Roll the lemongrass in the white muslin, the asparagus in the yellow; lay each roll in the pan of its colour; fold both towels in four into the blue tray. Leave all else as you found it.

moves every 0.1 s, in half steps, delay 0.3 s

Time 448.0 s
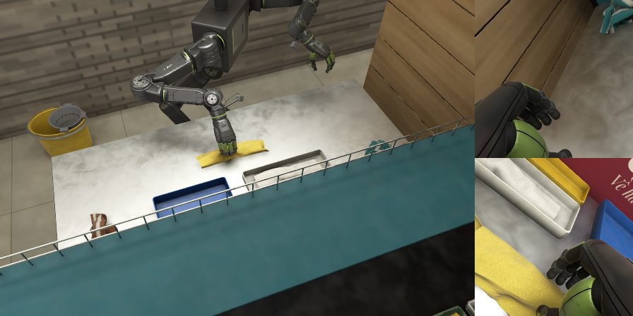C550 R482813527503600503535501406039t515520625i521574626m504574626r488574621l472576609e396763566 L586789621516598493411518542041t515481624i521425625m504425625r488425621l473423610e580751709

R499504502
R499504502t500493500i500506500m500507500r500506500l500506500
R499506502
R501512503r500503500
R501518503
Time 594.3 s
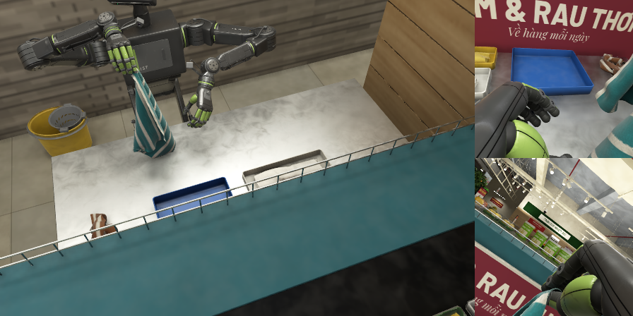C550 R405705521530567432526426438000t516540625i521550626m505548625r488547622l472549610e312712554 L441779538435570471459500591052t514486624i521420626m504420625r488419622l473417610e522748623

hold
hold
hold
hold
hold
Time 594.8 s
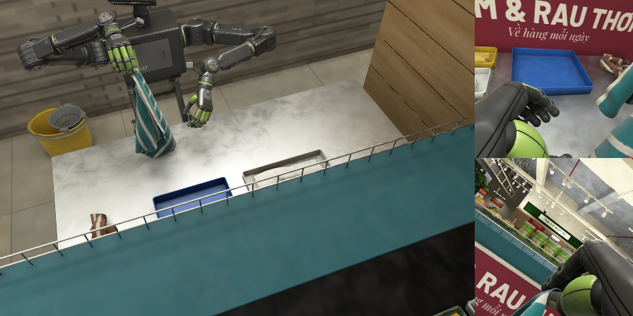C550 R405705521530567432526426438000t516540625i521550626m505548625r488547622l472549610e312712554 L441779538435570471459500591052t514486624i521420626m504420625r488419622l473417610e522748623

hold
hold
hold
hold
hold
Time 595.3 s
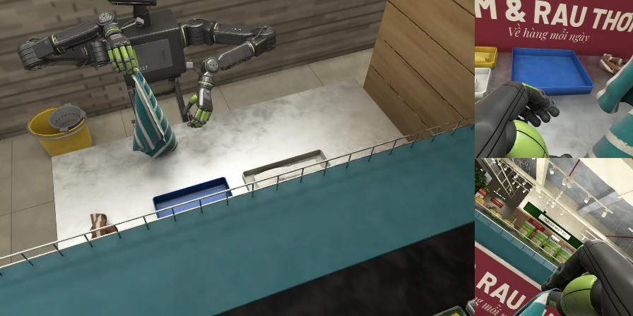C550 R405705521530567432526426438000t516540625i521550626m505548625r488547622l472549610e312712554 L441779538435570471459500591052t514486624i521420626m504420625r488419622l473417610e522748623

hold
hold
hold
hold
hold
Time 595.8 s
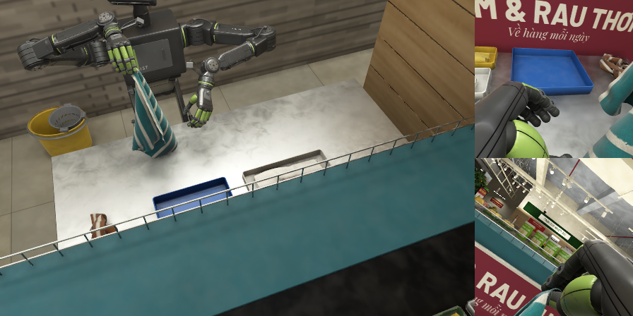C550 R405705521530567432526426438000t516540625i521550626m505548625r488547622l472549610e312712554 L441779538435570471459500591052t514486624i521420626m504420625r488419622l473417610e522748623

hold
hold
hold
hold
hold
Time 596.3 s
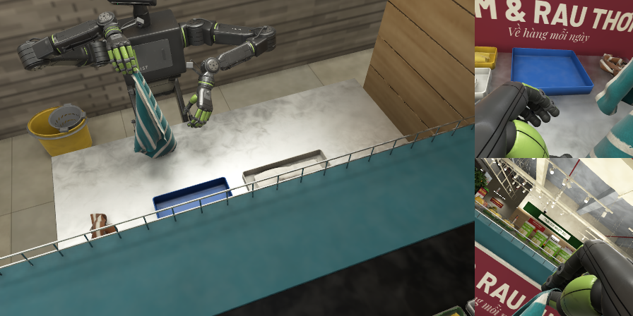C550 R405705521530567432526426438000t516540625i521550626m505548625r488547622l472549610e312712554 L441779538435570471459500591052t514486624i521420626m504420625r488419622l473417610e522748623

hold
hold
hold
hold
hold
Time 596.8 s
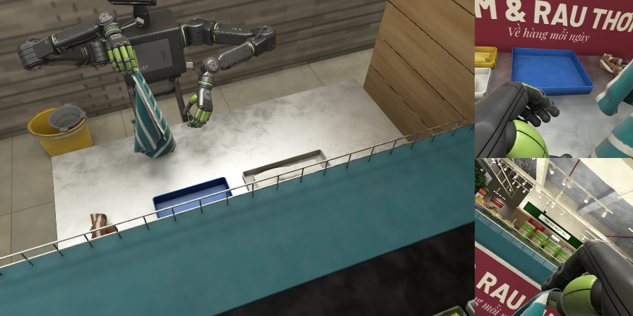C550 R405705521530567432526426438000t516540625i521550626m505548625r488547622l472549610e312712554 L441779538435570471459500591052t514486624i521420626m504420625r488419622l473417610e522748623

hold
hold
hold
hold
hold
hold
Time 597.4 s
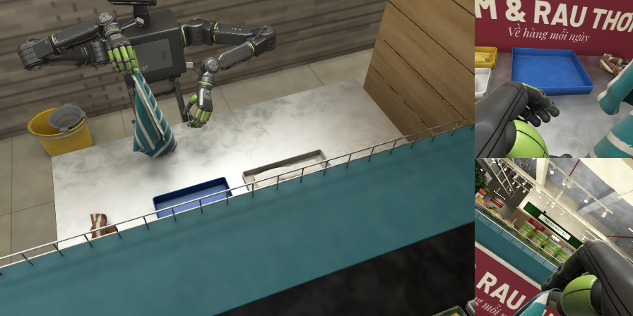C550 R405705521530567432526426438000t516540625i521550626m505548625r488547622l472549610e312712554 L441779538435570471459500591052t514486624i521420626m504420625r488419622l473417610e522748623

hold
hold
hold
hold
hold
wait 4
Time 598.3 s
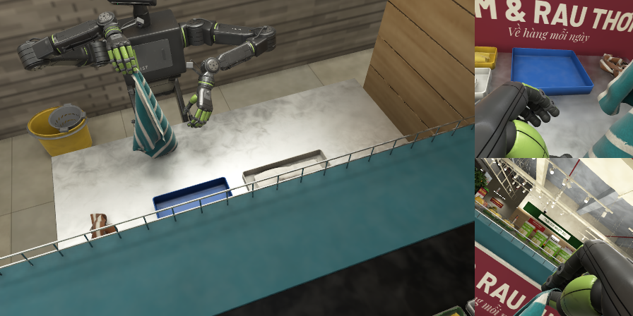C550 R405705521530567432526426438000t516540625i521550626m505548625r488547622l472549610e312712554 L441779538435570471459500591052t514486624i521420626m504420625r488419622l473417610e522748623

hold
hold
hold
hold
hold
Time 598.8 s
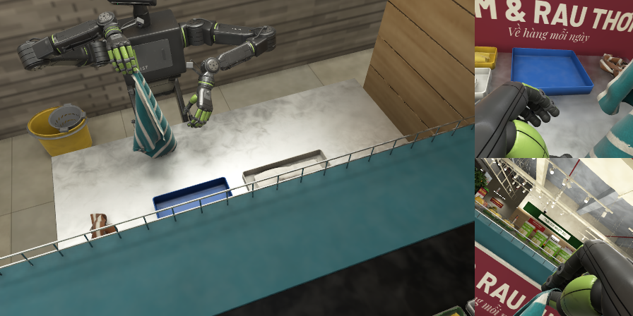C550 R405705521530567432526426438000t516540625i521550626m505548625r488547622l472549610e312712554 L441779538435570471459500591052t514486624i521420626m504420625r488419622l473417610e522748623

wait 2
L497496494498508499500
L494492486498516499500t501499500m500501500r500501500l500501500
L490490477497522501500
L488488471495526502500t500499500i500501500
L488488467495530502500
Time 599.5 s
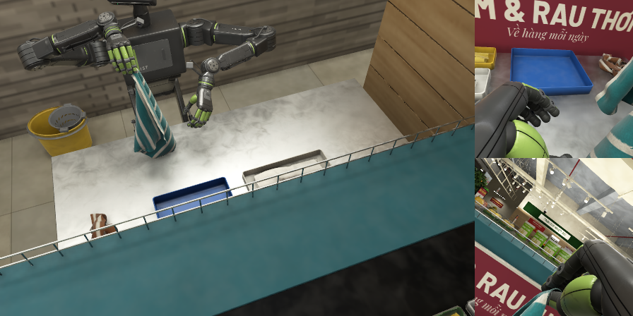C550 R405705521530567432526426438000t516540625i521550626m505548625r488547622l472549610e312712554 L441779537434570473463501593052t515486624i521420626m504420625r488419622l473417610e522748623

L488486462495534502500t500499500r500501500l500501500
L487484460492536503500i500501500m500501500
L487484460492536503500r500502500l500501500
L486484459494536503500t500495500i500503500m500502500r500501500
L484484462494536503500t500499500i500501500m500501500r500501500l500501500
